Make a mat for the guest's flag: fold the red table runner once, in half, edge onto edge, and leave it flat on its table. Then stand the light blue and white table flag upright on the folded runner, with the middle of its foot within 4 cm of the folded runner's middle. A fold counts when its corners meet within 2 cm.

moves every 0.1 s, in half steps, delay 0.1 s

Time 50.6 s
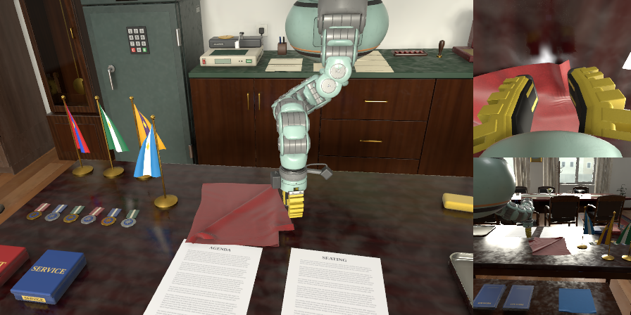C528 R528647451500600500509500400031e530594492

R490542487
R492540493
R496534495
R500530500
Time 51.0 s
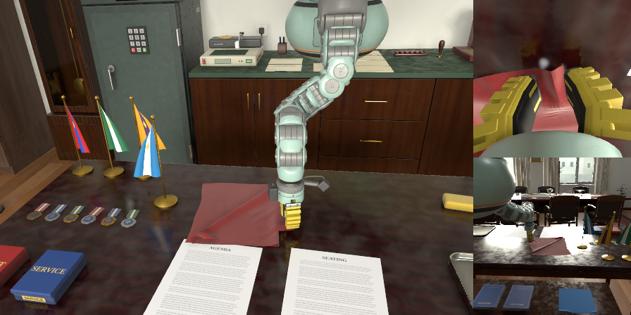C528 R526655449500600500509500400025e532598489

R500516500
R498506501
hold
hold
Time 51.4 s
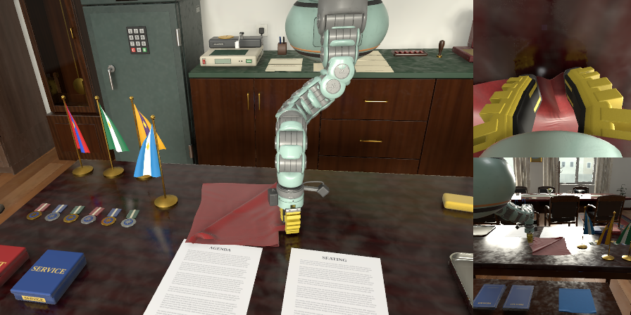C528 R526657449500600500509500400025e533599489

hold
R500502500
R500504500
R500506500
R500508500
hold
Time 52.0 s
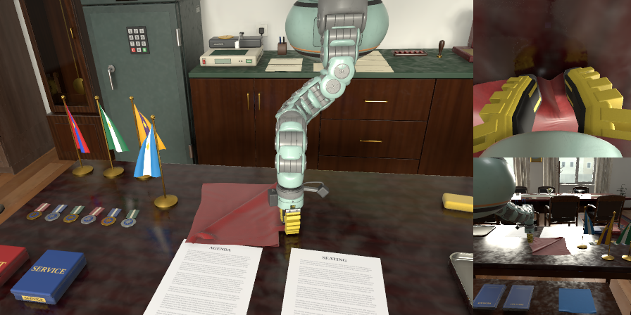C528 R526658449500600500509500400025e533599489

hold
R501506502499500498497
hold
hold
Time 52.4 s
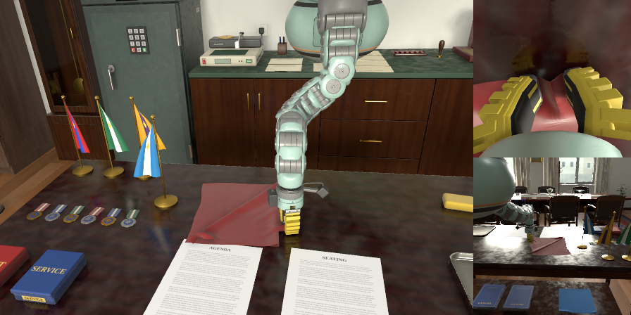C528 R526658449500600500509500400025e533599489

hold
hold
hold
hold
R501506502500500500490
